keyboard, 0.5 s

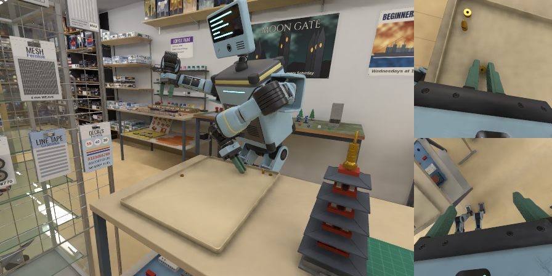R -238 72 1241, -14 98 -11, -58 1 81, 110. L 168 365 870, 54 77 -35, -55 0 -83, 15. Base. Camera 386, 1 25 97, 100 -3 0

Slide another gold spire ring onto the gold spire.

L> d2 r25 s7 x15
